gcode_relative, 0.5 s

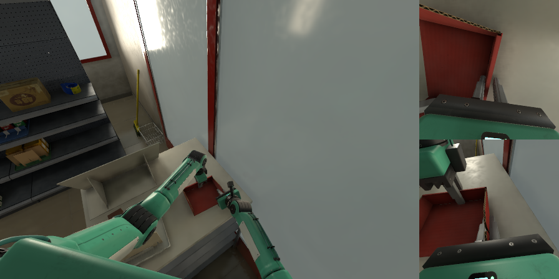R 614 64 18, 64 52 -57, 66 -75 6, 3. L 636 184 15, -1 0 -100, 75 66 -1, 19. Base. Head 12 44. Camera 132 17 865, 70 15 -70, 21 -98 0

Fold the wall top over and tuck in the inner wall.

T1 G91 G1 X0.0 Y0.0 Z0.0 A0.0 B0.0 C0.0 S0.0
T2 G91 G1 X-1.4 Y12.7 Z3.7 A0.4 B-0.6 C16.0 S49.1
